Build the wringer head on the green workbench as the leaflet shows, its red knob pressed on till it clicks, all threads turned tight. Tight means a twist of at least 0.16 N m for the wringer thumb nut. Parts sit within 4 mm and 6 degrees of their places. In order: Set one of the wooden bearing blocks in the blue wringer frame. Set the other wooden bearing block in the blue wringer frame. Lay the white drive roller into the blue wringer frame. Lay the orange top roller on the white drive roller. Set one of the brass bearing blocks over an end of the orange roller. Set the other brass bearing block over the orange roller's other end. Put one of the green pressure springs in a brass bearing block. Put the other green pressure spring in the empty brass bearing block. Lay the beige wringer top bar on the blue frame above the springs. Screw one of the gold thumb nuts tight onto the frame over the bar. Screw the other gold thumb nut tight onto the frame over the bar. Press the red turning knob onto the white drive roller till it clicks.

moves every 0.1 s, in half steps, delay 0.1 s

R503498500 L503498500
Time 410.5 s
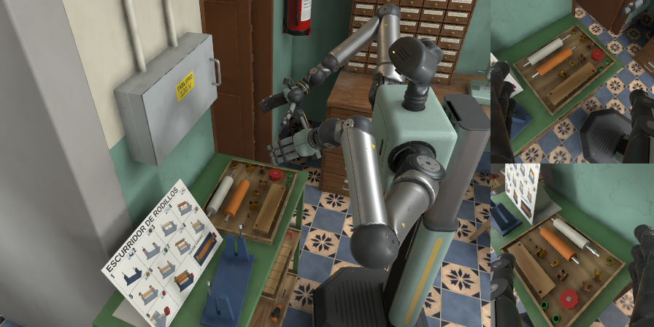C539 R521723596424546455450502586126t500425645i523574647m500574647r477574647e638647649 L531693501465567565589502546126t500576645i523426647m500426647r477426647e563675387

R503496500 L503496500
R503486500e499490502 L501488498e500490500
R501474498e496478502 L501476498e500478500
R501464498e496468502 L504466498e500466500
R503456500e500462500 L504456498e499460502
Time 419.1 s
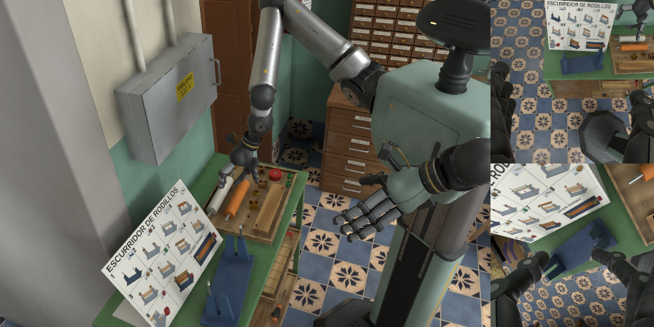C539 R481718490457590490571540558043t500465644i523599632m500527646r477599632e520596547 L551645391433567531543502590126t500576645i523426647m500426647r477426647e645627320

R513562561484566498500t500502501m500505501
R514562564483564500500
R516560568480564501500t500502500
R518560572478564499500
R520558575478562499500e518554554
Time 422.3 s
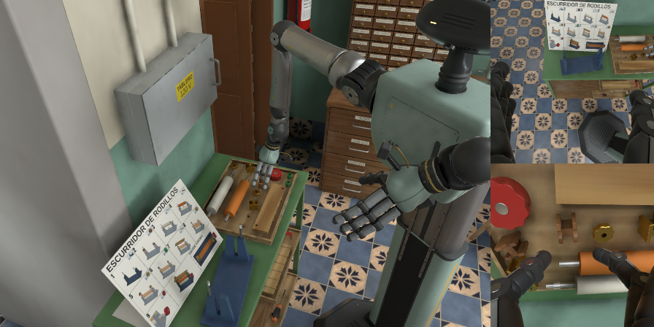C539 R510782571475597500479495402045t500468645i523599632m500531647r477599632e530633576 L551645392433567531543502590126t500576645i523426647m500426647r477426647e645627320

R502546504
R499538502t500502500i500503497r500503497
R500528500t500506499i500501499m500491498r500501499
R501514498t500501500i500503497m500499500r500503497
Rt500501500i500503498r500503498
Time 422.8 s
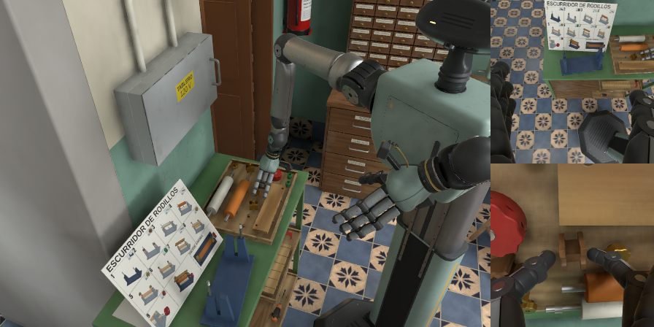C539 R511793572475597500479495402032t500473645i523598633m500523646r477598633e533645579 L550645392433567531543502590126t500576645i523426647m500426647r477426647e645627320

hold
Rt500501500i500504496m500499500r500504496
Rt500504500m500495500
hold
Rt500504500m500496500
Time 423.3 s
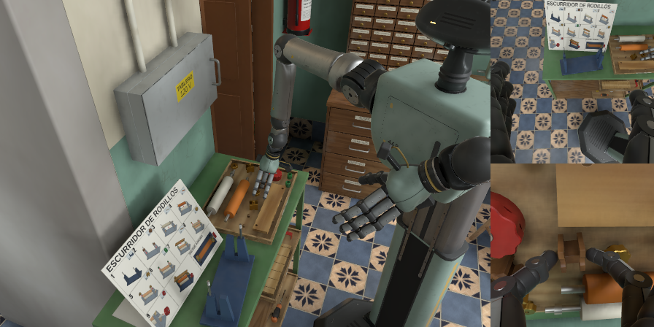C539 R510793572475597500479495402029t500475645i523602629m500522646r477602629e534646579 L550645392433567531543502590126t500576645i523426647m500426647r477426647e645627320

Rt500504500m500497500
Rt500501500i500500501m500497499r500500501
Rt500505498i500497503m500490496r500497503
Rt500509497i500494505m500484494r500494505
Rt500511496i500492507m500483494r500492507
R503488500i500493506r500493506
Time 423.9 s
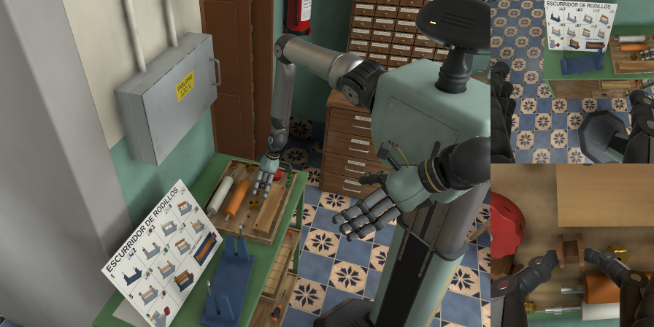C539 R510793572475597500479495402023t500478644i523599632m500518646r477599632e534646579 L550645392433567531543502590126t500576645i523426647m500426647r477426647e645627320

R503476500i500495504r500495504
R503464500t500511497i500496503r500496503
R503454500i500497502r500497502
R504454498
R504458498
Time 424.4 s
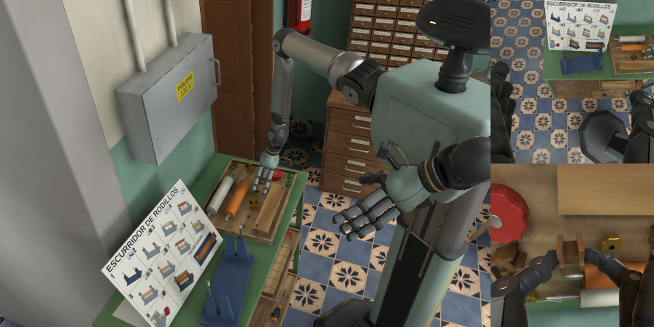C539 R510786572475597500479495402022t500478644i523590639m500518646r477590639e532639578 L550645392433567531543502590126t500576645i523426647m500426647r477426647e645627320

R503476500i500499501r500498501
hold
Rt500511496r500497502
R503498500r500497502
R501496498500498500500
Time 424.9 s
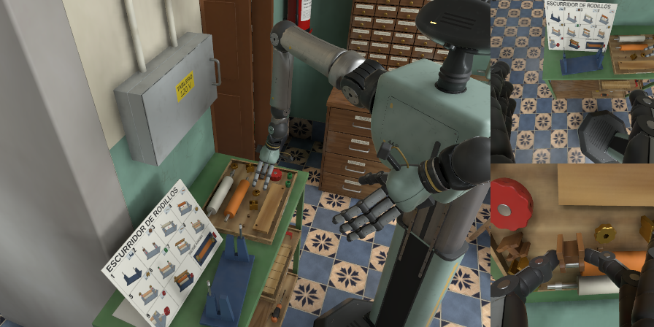C539 R511780572475597500479495402022t500478645i523588641m500518646r477587641e530633576 L550645392433567531543502590126t500576645i523426647m500426647r477426647e645627320

R497488493506488499500i500501499r500499500
R492480484512476496500
R478468465522464493500
R468458445530452492500r500497501e484474481
R463450427531444495500r500496502
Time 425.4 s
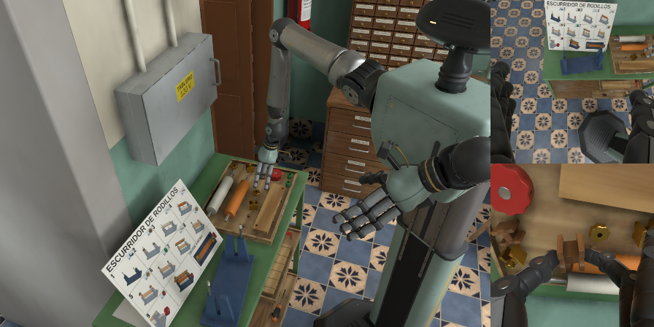C539 R508777568477597505496504400022t500478644i523585643m500518646r477585642e529630575 L551645392433567531543502590126t500576645i523426647m500426647r477426647e645627320

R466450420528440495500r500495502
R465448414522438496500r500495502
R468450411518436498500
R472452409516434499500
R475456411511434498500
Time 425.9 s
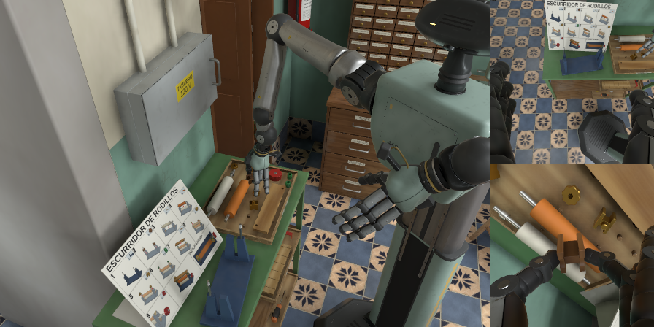C539 R497763546475596515550526418022t500478644i523584643m500518646r477578645e526626572 L550645392433567531543502590126t500576645i523426647m500426647r477426647e644627320

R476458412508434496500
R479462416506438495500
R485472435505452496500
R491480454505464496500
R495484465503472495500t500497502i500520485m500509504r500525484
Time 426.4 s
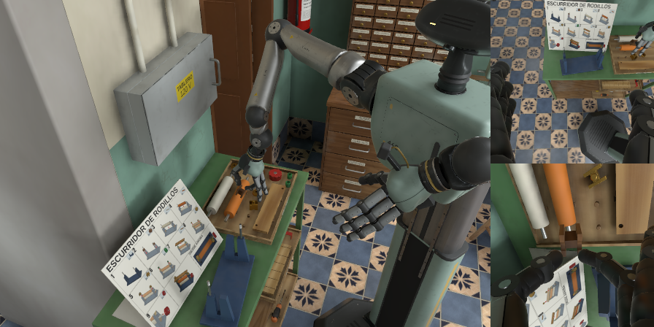C539 R490753524472596507587528461007t500484643i523584643m500509643r477578645e526631572 L550645392433567531543502590126t500576645i523426647m500426647r477426647e644627320

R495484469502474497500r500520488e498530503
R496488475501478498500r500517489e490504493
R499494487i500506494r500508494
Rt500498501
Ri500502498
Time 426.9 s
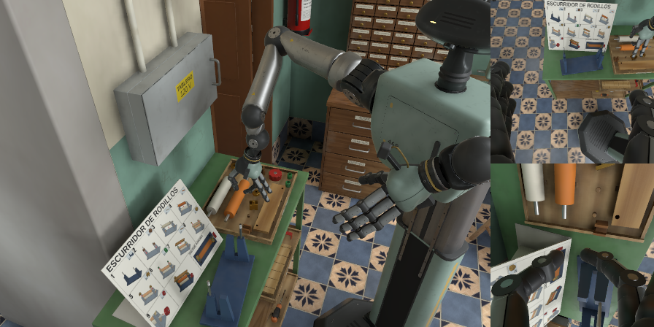C539 R488750516474596503594526481018t500482644i523602630m500517646r477601631e525636573 L550645392433567531543502590126t500576645i523426647m500426647r477426647e645627320

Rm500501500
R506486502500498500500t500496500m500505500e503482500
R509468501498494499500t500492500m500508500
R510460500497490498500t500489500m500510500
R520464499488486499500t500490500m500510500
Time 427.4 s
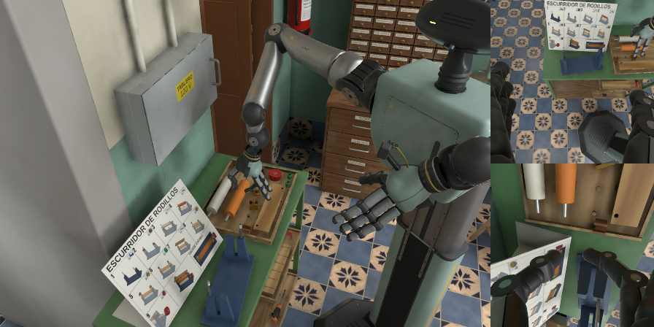C539 R489747516474597502595526482026t500478645i523601631m500521647r477601630e525632572 L550645392433567531543502590126t500576645i523426647m500426647r477426647e645627320

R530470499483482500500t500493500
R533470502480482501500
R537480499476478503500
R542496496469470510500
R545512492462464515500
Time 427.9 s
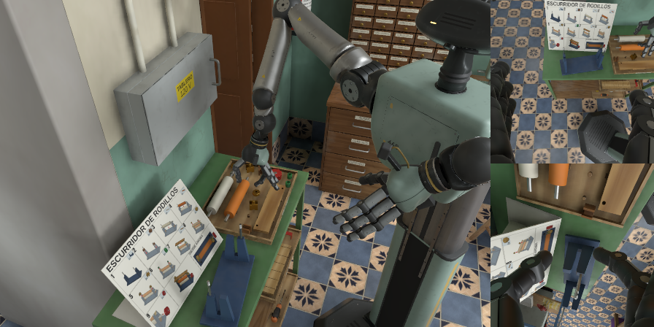C539 R496739515475595483597525495045t500468645i523601630m500531647r477601630e533610571 L551645392433567531543502590126t500576645i523426647m500426647r477426647e645627320

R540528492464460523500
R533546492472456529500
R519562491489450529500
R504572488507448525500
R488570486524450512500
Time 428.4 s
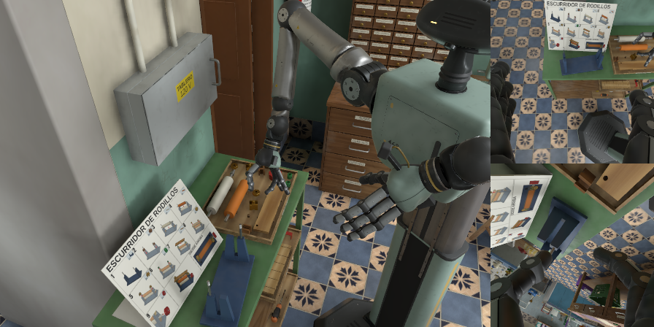C539 R505749512471581449586546524046t500468645i523601630m500531647r477601630e535619576 L551645392433567531543502590126t500576645i523426647m500426647r477426647e645627320

R475562487537452499500
R467548491539458491500
R465538495538464485500
R464534499534466480500
R464530499531468478500
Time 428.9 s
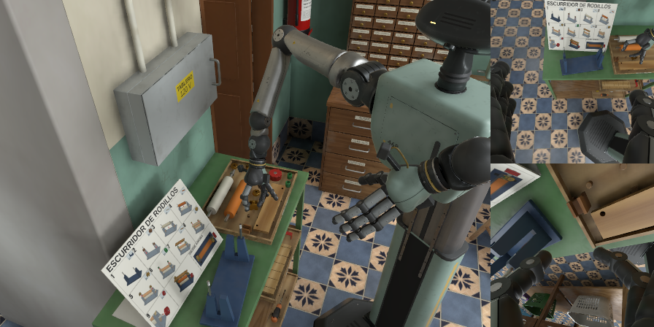C539 R498765509492593465566531568046t500468645i523601630m500531647r477601630e531641577 L550645392433567531543502590126t500576645i523426647m500426647r477426647e645627320

R464530499529468474500e469640446
R462532498524466470500
R466532493520464468500
R480528493513470475500e446566403
R489520495506478482500e459526429
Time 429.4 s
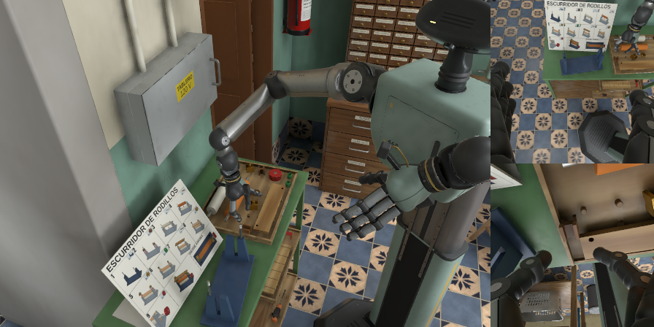C539 R489775509524597489543500590046t500468645i523601630m500531647r477601630e522674561 L550645392433567531543502590126t500576645i523426647m500426647r477426647e645627320

hold
R503500502501496498500
hold
hold
hold
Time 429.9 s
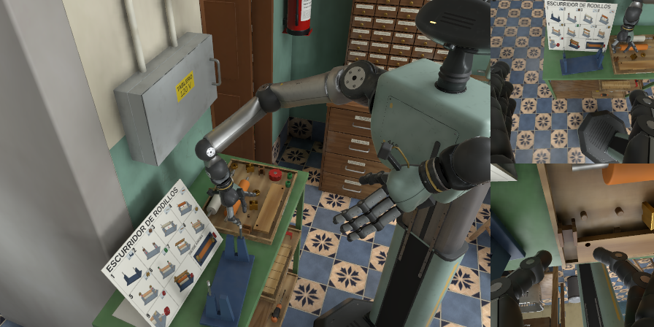C539 R488778509533594494533495594046t500468645i523601630m500531647r477601630e516678552 L551645392433567531543502590126t500576645i523426647m500426647r477426647e645627320

hold
R500498497
R501498498
hold
hold
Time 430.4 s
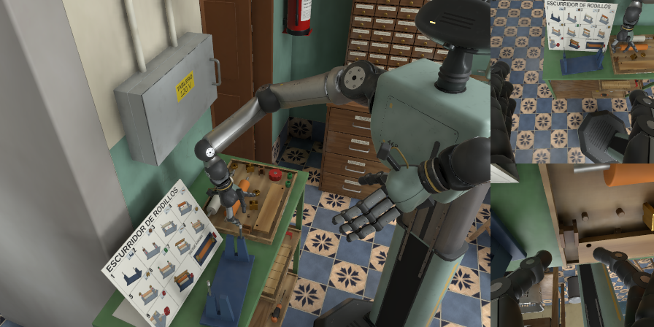C539 R487778508533594494533495594046t500468645i523601630m500531647r477601630e516678552 L550645392433567531543502590126t500576645i523426647m500426647r477426647e645627320

hold
R503502500
R509522494e497506490
R517542490t500502500i500501499m500498500e493504485
R517544493t500505500m500495500e492504484
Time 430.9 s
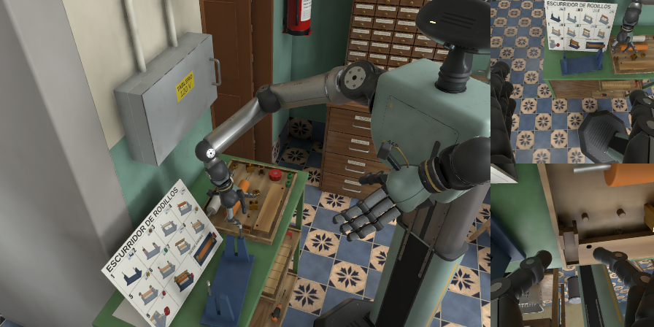C539 R488780508533594494533495594046t500468645i523601630m500531647r477601630e516678551 L551645392433567531543502590126t500576645i523426647m500426647r477426647e645627320

R512538496m500495500e493504485
R511532498t500502499m500497499
R508528499t500506499i500500499m500491498r500499500
R504516501t500501500i500502498m500498500r500501499
Rt500505499i500501499m500493499r500500499
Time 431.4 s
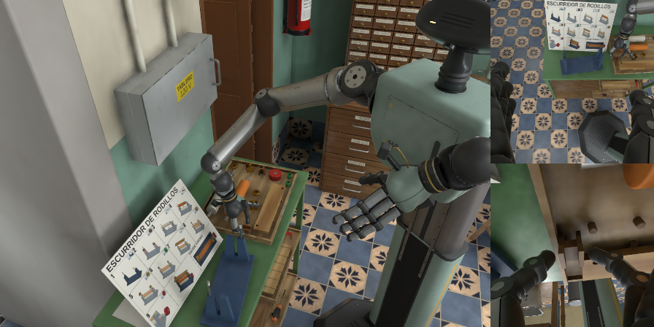C539 R491791507533594494533495594035t500472644i523600632m500525646r477601631e515680548 L551645392433567531543502590126t500576645i523426647m500426647r477426647e645627320

Rt500499501m500503501r500503498
R504498501t500500501i500504496m500500501r500504497
Rt500503501m500498501
Rt500505500
Rt500505500m500495500
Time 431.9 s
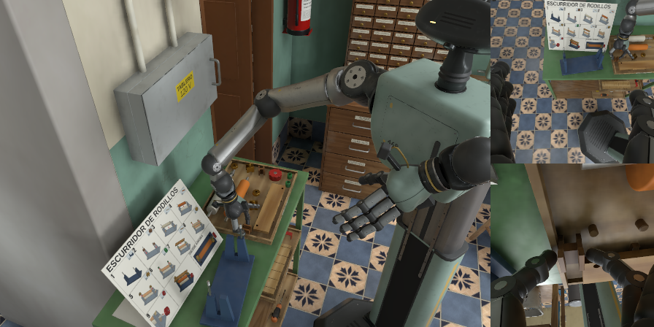C539 R491791507532594494533495594030t500474645i523599633m500523647r477601630e515681548 L551645392433567531543502590126t500576645i523426647m500426647r477426647e645627320

Rt500502499m500497499
Rt500506498i500502498m500490497r500499500
Rt500510496i500499501m500484494r500496503
Rt500512496i500496503m500483493r500494505
R502496501t500512496i500495504m500483493r500495504
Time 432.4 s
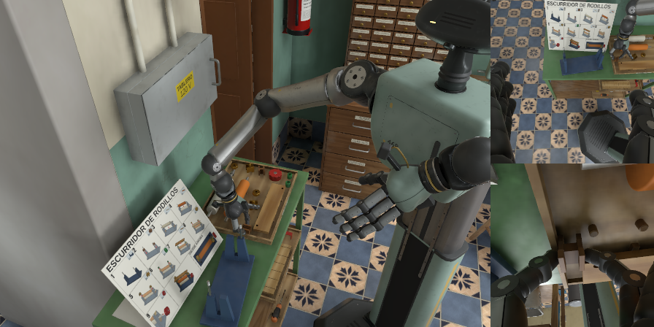C539 R491791507532594494533495594023t500478645i523597634m500519646r477597634e515681548 L550645392433567531543502590126t500576645i523426647m500426647r477426647e645627320

R503488500i500494504m500483494r500496503
R503476500i500494504r500496502
R503462500r500497502
R501454498i500495503r500498501
R500452500i500495503r500495503e494472513
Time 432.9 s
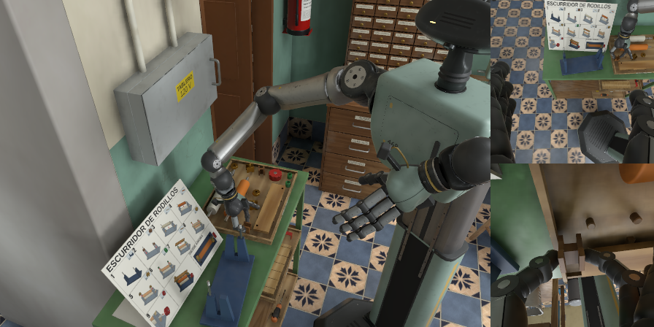C539 R491787507532594494533495594022t500478644i523589639m500518646r477589640e515678550 L550645392433567531543502590126t500576645i523426647m500426647r477426647e645627320

R503460500e491472509
R503476500i500496502e495482504
Rr500497502
hold
Ri500497501
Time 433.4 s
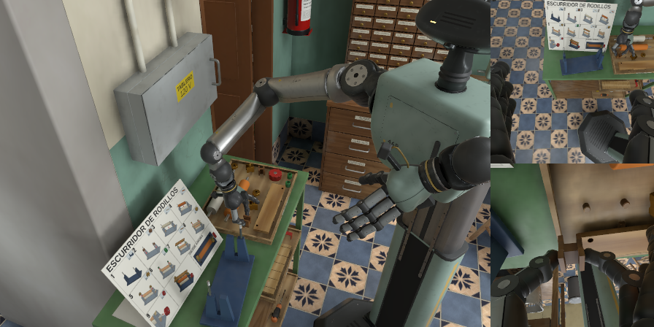C539 R491779506532594494533495594022t500478644i523583643m500518646r477585642e514672553 L551645392433567531543502590126t500576645i523426647m500426647r477426647e645627320

Ri500497501r500500499
hold
R504498501i500497501r500500499
Rr500496502
R503496502
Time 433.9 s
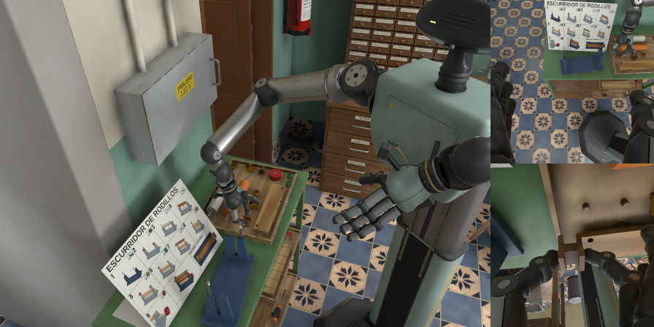C539 R491779507532594494533495594022t500478644i523578645m500518646r477583643e515673553 L551645392433567531543502590126t500576645i523426647m500426647r477426647e645627320

hold
hold
hold
R500486497502500514500
R496472495506498529500
R490458490508498545500
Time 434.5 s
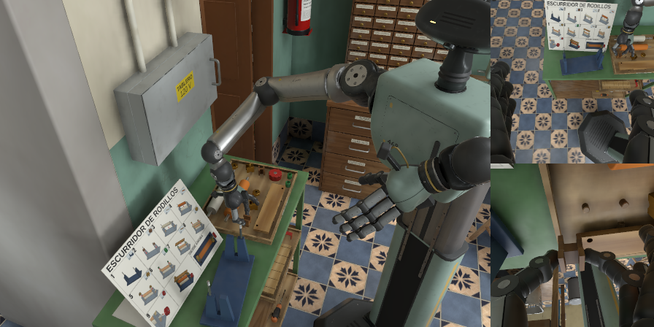C539 R490778506529596494533495594022t500478644i523578645m500518646r477579645e515671555 L550645392433567531543502590126t500576645i523426647m500426647r477426647e645627320

R483452483506498558500
R473450476503498566500
R466450468501496567500
R456448459497496567500
R449444447494496567500
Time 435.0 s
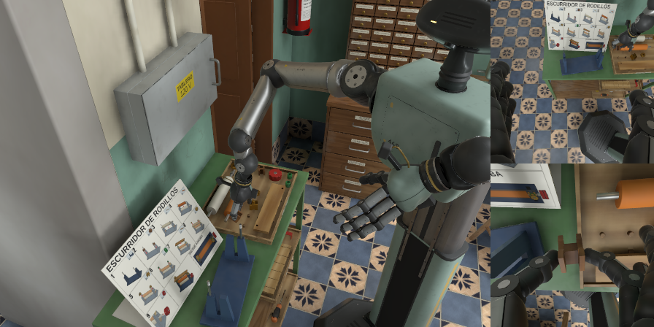C539 R483766502476597499530508595022t500478644i523578645m500518646r477579645e521662566 L551645392433567531543502590126t500576645i523426647m500426647r477426647e645627320

R454442433495496563500
R467446422499496553500
R488466440507500539500
R508488461510502527500
R516500474512504518500
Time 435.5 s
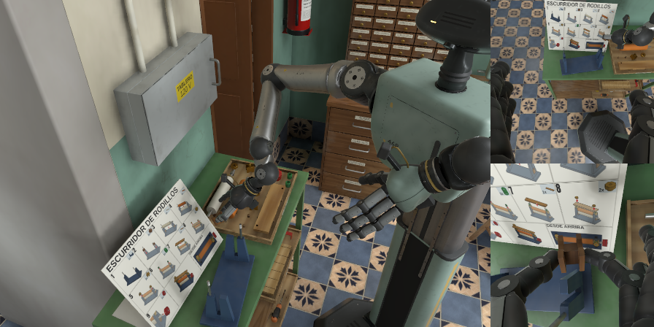C539 R471752485432573498519521596022t500478644i523578645m500518646r477579645e521667564 L551645392433567531543502590126t500576645i523426647m500426647r477426647e645627320

R519500479513506516500
R518500481513506516500
R516498482513506519500
R529512479523508526500
R545522475532512538500
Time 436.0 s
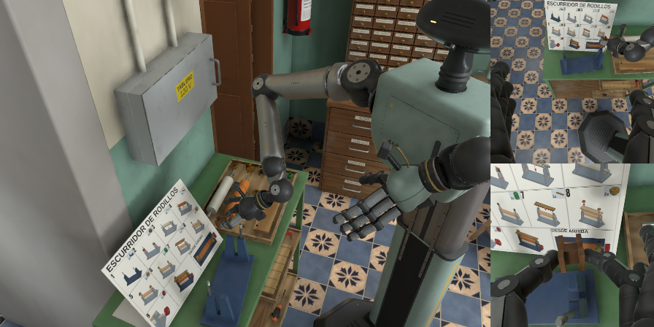C539 R475752479421560509521513597022t500478644i523578645m500518646r477579645e511669550 L551645392433567531543502590126t500576645i523426647m500426647r477426647e645627320

R548526478531512536500
R542528486522508528500
R528522495511504515500
R512508501504502505500
hold
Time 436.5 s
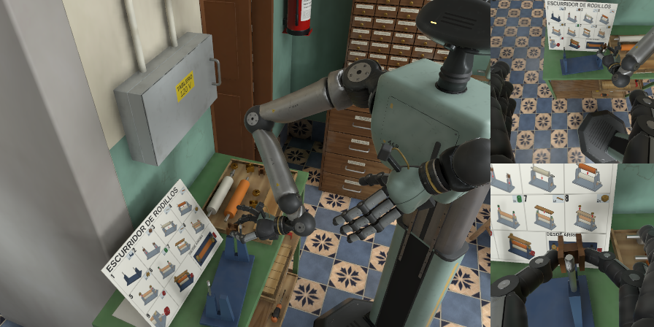C539 R485757474409533526527498596022t500478644i523578645m500518646r477579645e507683525 L551645391433567531543501590126t500576645i523426647m500426647r477426647e645627320

hold
hold
hold
R503500500
R507502500
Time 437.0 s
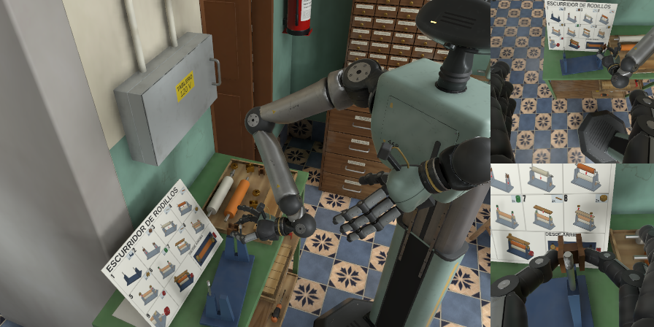C539 R485757474409533526527498596022t500478644i523578645m500518646r477579645e507683525 L551645391433567531543502590126t500576645i523426647m500426647r477426647e645627320

R511504498500498500500
R511504498500496500500
R508504499
R506508499
R503510500
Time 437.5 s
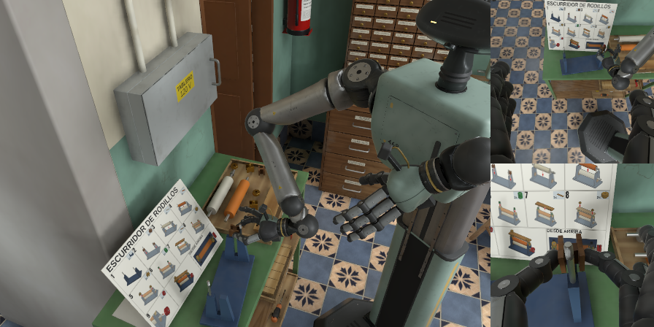C539 R487758474409533525526498597022t500478644i523578645m500518646r477579645e507684523 L551645392433567531543502590126t500576645i523426647m500426647r477426647e645627320

R502510501
R502510501
R502510501
R500510503
R500510503
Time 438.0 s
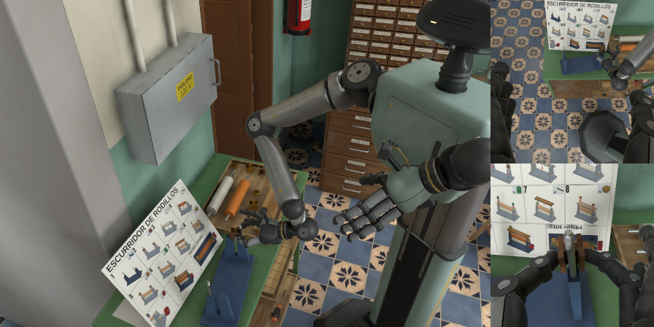C539 R487762473409533525526498597022t500478644i523578645m500518646r477579645e508686522 L551645391433567531543502590126t500576645i523426647m500426647r477426647e645627320

R502510501
R502510501
R502506501
hold
hold
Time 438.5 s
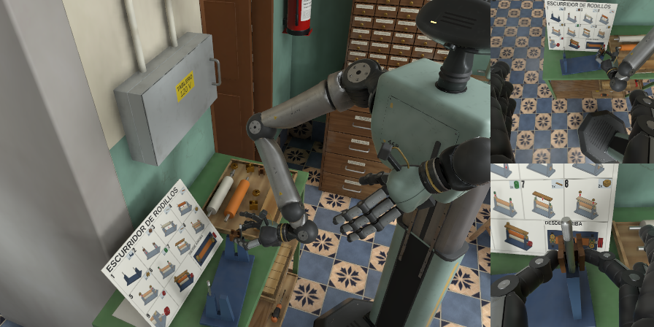C539 R487764474409533525526498597022t500478644i523578645m500518646r477579645e508687521 L551645391433567531543502590126t500576645i523426647m500426647r477426647e645627320

R502502501
R502524501
R502546501
R503556502
R503556502
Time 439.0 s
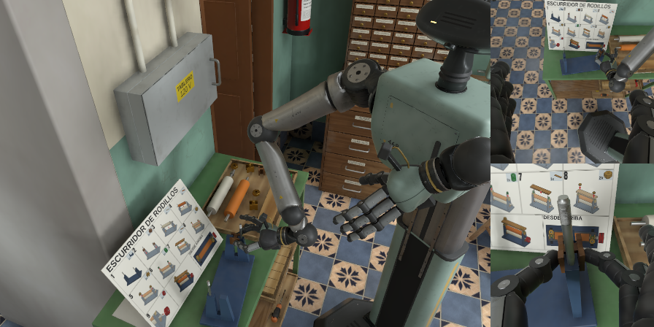C539 R486770473409533525526498597022t500478644i523578645m500518646r477579645e509689518 L551645392433567531543502590126t500576645i523426647m500426647r477426647e645627320

R502554501
R502552501498500499500
R503540502
R503526502
R502512501
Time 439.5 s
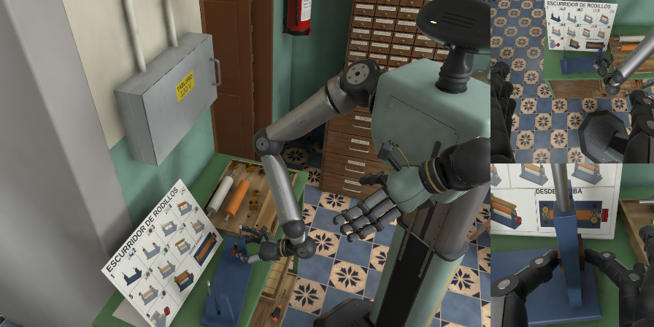C539 R487784474409533525526499597022t500478644i523578645m500518646r477579645e513696512 L551645391433567531543502590126t500576645i523426647m500426647r477426647e645627320

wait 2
Rt500506498m500491497r500499500
Rt500501500m500499500r500499500
Rt500499500m500501500r500501500
Rr500501500
Rt500499500m500501500
Rt500499500
Rt500495500i500502499m500505500r500501499
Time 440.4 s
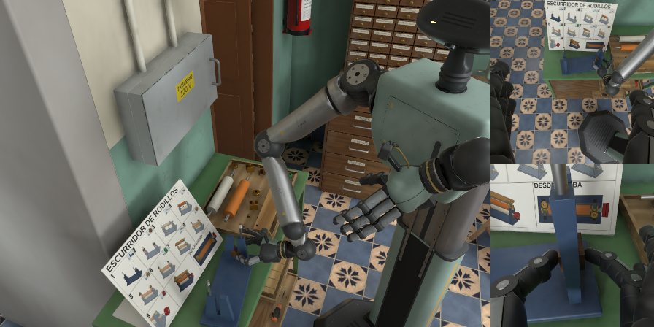C539 R487786473409533525526499597026t500476645i523578645m500521647r477579645e514697511 L551645391433567531543502590126t500576645i523426647m500426647r477426647e645627320

Rt500492500i500512494m500507500r500512493
Rt500494500i500517491r500517490
Rt500497500i500514492r500516490
Ri500513491r500512491
Ri500509493m500501500r500508494
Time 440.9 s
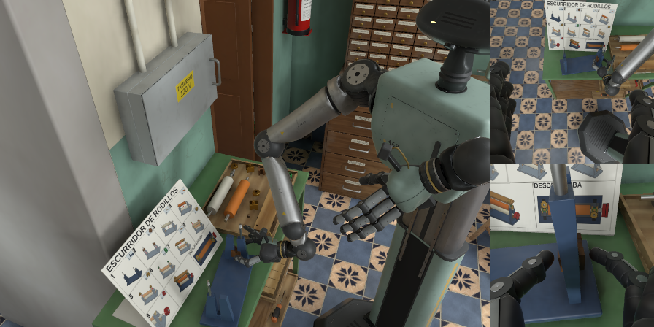C539 R487786474409533525526499597039t500470645i523594637m500527647r477596635e514697511 L551645391433567531543502590126t500576645i523426647m500426647r477426647e645627320

R504496501i500507494
R514488498
R525478496i500502498r500502498
R537470492i500503497
R543460491
